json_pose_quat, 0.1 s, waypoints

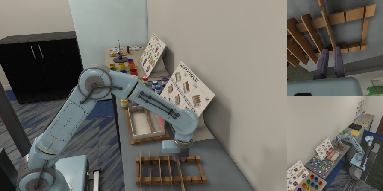R 597 -15 78, 0 0 -100, 99 -17 0, 15. Base. Camera 384 -496 694, 13 84 -52, 98 -17 -4
{"arm": {"position": [0.597, -0.015, 0.078], "rotation": [0.001, -0.765, -0.644, 0.002], "gripper": 0.015}, "base": [0.000, 0.000, 0.000]}

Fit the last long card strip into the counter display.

{"arm": {"position": [0.597, -0.015, 0.068]}}
